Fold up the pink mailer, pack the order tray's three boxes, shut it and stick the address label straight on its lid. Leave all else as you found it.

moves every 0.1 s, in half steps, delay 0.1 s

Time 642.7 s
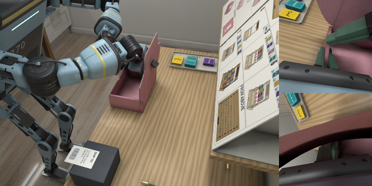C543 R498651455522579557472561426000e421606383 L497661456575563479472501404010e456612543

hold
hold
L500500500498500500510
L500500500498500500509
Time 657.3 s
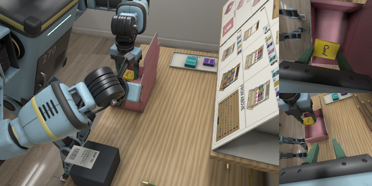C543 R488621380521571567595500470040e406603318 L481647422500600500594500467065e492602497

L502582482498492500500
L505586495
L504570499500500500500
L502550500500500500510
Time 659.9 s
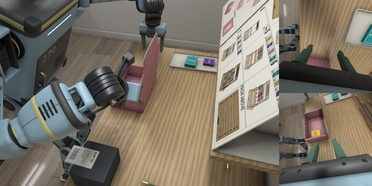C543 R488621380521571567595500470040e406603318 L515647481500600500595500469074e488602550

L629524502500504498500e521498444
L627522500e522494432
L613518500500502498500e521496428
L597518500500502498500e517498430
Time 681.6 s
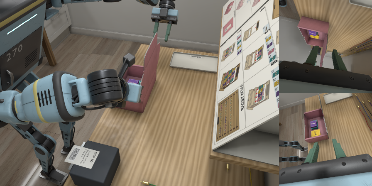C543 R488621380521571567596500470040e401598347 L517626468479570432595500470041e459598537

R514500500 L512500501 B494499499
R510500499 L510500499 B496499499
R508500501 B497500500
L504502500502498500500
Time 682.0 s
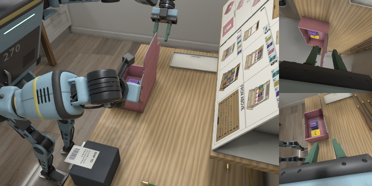C543 R488621380521571567595500470040e401597350 L516626468478570432595500470041e458597535

hold
hold
L500500498
hold
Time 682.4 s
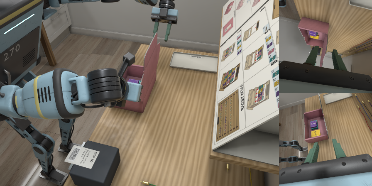C543 R488621381521571567595500470040e401597350 L517626468479571433596500471041e458597535

R500500500
hold
hold
R512526520500498500500 L495522479500498500500
R521550539 L489542458
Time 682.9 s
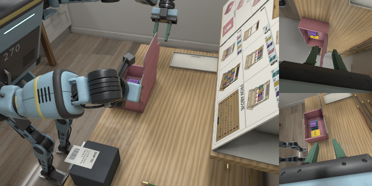C543 R489625384521571567596500471040e402598351 L516629465480571433596500471041e458598535

R522556547500498500500 L488550454
R517546540500498500500 L491540461498500500460
R511540538 L493524475
R510536535 L497508492
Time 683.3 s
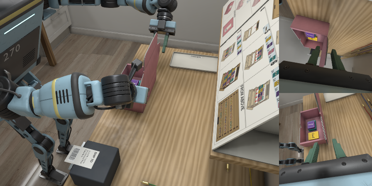C543 R493634391520571568596500472040e405603357 L514636458480570432596500471020e458603532

R505522523
R503508508
hold
R500500500500500500460
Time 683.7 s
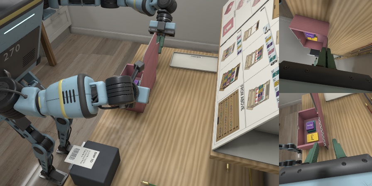C543 R494636394520571568596500472040e406605358 L514636458480570432596500471002e458603532

hold
hold
hold
hold
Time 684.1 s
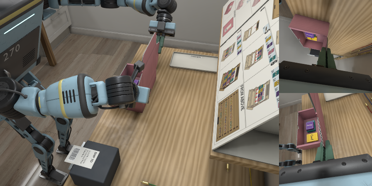C543 R494636394520571568596500472002e406605358 L514636458480570432596500471002e458603532

hold
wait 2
R496500500499514496500 L494502501500486496500
R490500503499526492500 L490502503499472492500
R483500506499534492500e444518431 L483502504497466492500e480504582
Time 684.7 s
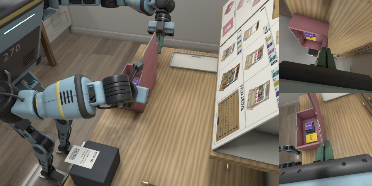C543 R493637395528571565593497463002e401608352 L513636458489571430598497481002e456604540

R485500506501538494500e447508441 L486500502497462496500
R487500506502542498500e454502452 L486500500498458500500
R489500507502544498500e462496461 L488500501498456502500
R491500509502542498500 L486500498498456502500
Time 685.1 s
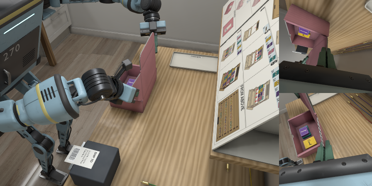C543 R490637396550569552575495434002e391608341 L510637459514569429599495515002e452603554

R491498509504542499500 L488500499498458502500
R493498509504540500500 L488500497498460502500
R493500509504540500500 L489500495498460502500
R495500511502540500500 L489502495498460502500
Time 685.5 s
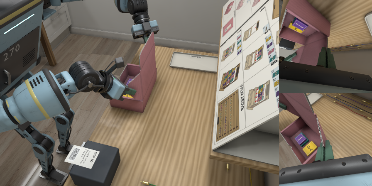C543 R488637398563568538555496416002e387607338 L507637458533568434591496541002e450600559

R495502511502540500500 L491502493498460502500
R497502512502540500500 L491502493498460502500
R496502514504542500500 L491502491498458502500
R498502514504542500500 L491500491498456502500
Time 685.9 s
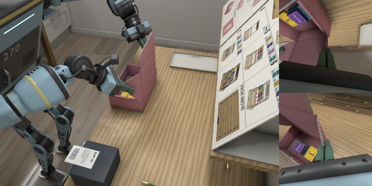C543 R487637400572567517526497404002e390607340 L505637457551567446574497567002e450600558

R498502514502542500500e531502528 L493500489498456502500e516502466
R501502512502544500500 L493500489496458501500e517502460
R501502512502544500500 L493500489496458501500e518502452
R502502512504542500500 L494500487496458501500
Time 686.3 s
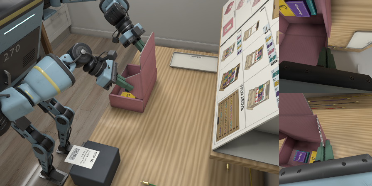C543 R487637403574567494494499400002e397608347 L503637454565567464549499587002e454601549

R502502512504542500500 L496500487496456501500
R502502512502540500500 L496500487496458500500
R501504512500538496500 L495502489495464495500
R495510509499528488500 L493506495494474487500
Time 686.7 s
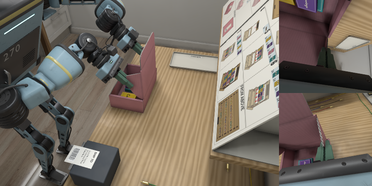C543 R487637406571565473464501407002e404610357 L502637452574566484520500598002e457603537

R489514507495512477500 L488512501491486477500
R483518504492502471500e489520493 L485516504490496469500
R483520504490500469500e487522490 L483516506490500467500
R484520502490500469500e489526495 L485518506490502467500
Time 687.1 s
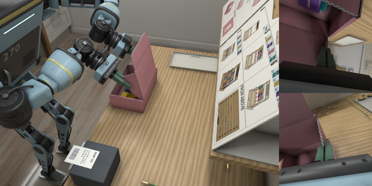C543 R484640407583545466460504408002e403614358 L499640452588545484516504599002e456609537

R486520502490498469500e487530494 L487518506490502467500
R486520500488494468500e485528492 L487518506492504467500
R486522500486492470500e485524490 L489520507494508465500
R486522498484490470500e485524490 L491520507496510463500
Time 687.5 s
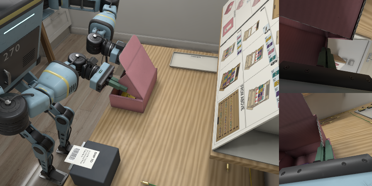C543 R481644408592520467466504406002e400620356 L496644454595520477522504597002e454615539

R488522499482488470500e483522490 L493520507498512464500
R490518499485490476500e487516492 L493516507500510470500
R494512499491494489500
R498504500498498498500
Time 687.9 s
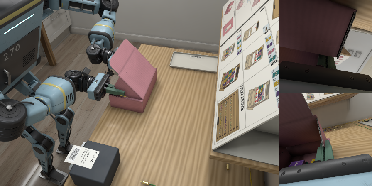C543 R479647408596504472472500404002e398623354 L495647455596504472528500596002e453620542

L502500500500500500500
R500502500 L502500500
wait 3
L502498498
hold
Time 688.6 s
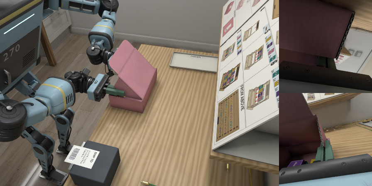C543 R479647408596503472472500404002e398623354 L495647455596503471529500596002e453620542

hold
hold
L500496500500500500520
L494494503
L455494519e496498516
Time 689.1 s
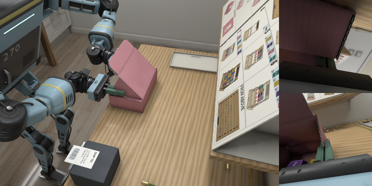C543 R479647407596503472472500404002e398623354 L495646455596503471529499596011e453619542

L421494537506504503510e492496533
L432482544521514509500e490466561
L466466544536524515507
L493456539546532520500
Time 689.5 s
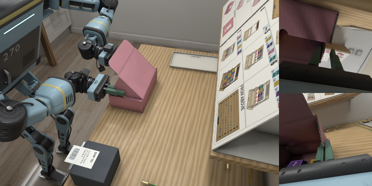C543 R479647408596503472472500404002e398623354 L482643462593511465536491593034e450612554

L506454537550536522505
L507454527548536520500
L506456515544532518504e470408547
L506458503542528517500
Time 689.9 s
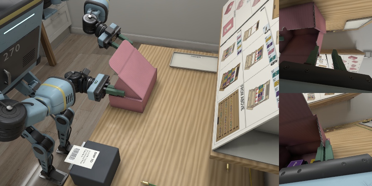C543 R479647408596503472472500404002e398623354 L483633469579539452560469574044e443591570

L506460497540526517504
L505462489538526517500
L506462485536526517505
L505460478538526517500
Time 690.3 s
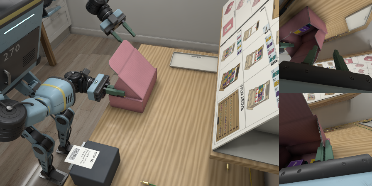C543 R479647408596503472472500404002e398623354 L484624467563561452577460549052e442575568

L503460474540528519505
L504458468544530520500
L505456460546532520500
L505464444548534520500
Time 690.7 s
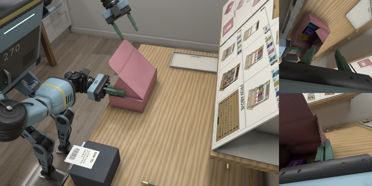C543 R479647408596503472472500404002e398623354 L486615461544581462590460519058e445561554

L505476426548534522500
L505494412544532520500
L506506404538528517500e516496339
L501522397531522514500e503508343
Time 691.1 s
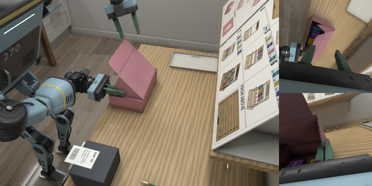C543 R479647408596503472472500404002e398624354 L487611442521597486595476481058e450557522

L491536394521516509500
L489530424512508503500
L496514469
hold
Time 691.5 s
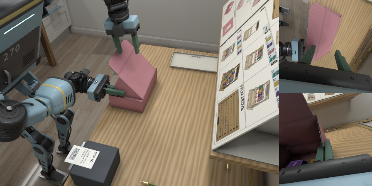C543 R479647407596503472472500404002e398623354 L485616426516599496594483472058e449561501

hold
hold
hold
L487518504
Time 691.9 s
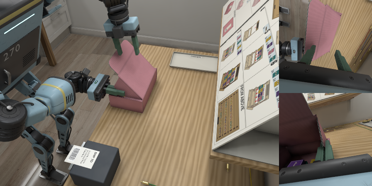C543 R479647408596503472472500404002e398623354 L485616427517599495594483472058e449561501

L475536509
L472546511498500498500
L477548507499500494500e506504519
L489552505498500488500e502500512
